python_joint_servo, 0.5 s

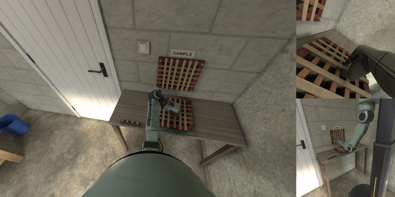R joints 3 24 84 -52 -105 84, 609 -201 44, 1 -22 -98, -20 -95 22, 1, tips 20 43 148, 21 73 150, 8 54 76, -14 52 67. Torso joints 619. Base. Head 1 49. Camera 108 1 796, 66 1 -76, 2 -100 0
arm.servo_j([0.055, 0.412, 1.458, -0.903, -1.839, 1.470])
arm.gripper.move(0.001)
arm.move_thumb(0.020, 0.043, 0.148)
arm.move_index(0.021, 0.073, 0.150)
arm.move_middle(0.008, 0.054, 0.076)
arm.move_ring(-0.014, 0.052, 0.067)
torso.move(0.619)
base.move(0.000, 0.000, 0.000)
head.move(0.022, 0.856)

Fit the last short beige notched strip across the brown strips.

arm.servo_j([0.126, 0.418, 1.509, -0.736, -1.860, 1.422])
arm.gripper.move(0.000)
arm.move_thumb(0.022, 0.055, 0.144)
arm.move_index(0.023, 0.061, 0.146)
head.move(0.022, 0.859)
